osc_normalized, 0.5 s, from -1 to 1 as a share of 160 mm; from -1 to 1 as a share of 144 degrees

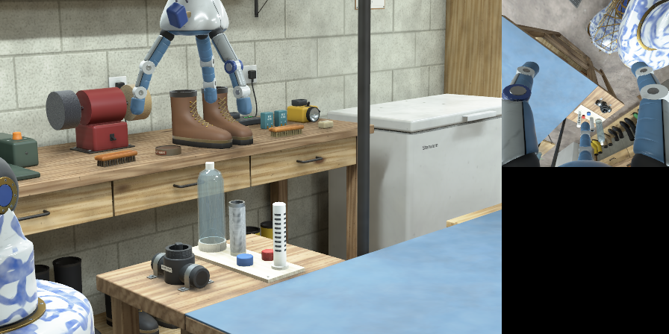R 291 -184 390, 0 0 -100, 0 100 0, 142, tips 0 -82 147, 71 41 147, -71 41 147. Base. Camera -501 -940 515, 75 63 -19, 64 -77 -2

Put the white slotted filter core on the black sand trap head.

[0.002, 0.002, 0.000, 0.000, 0.000, 0.000, -1.00, 0.000, 0.000, 0.000, 0.000, 0.000, 0.000, 0.000, 0.000, 0.000, 0.428, 0.559, -0.057]
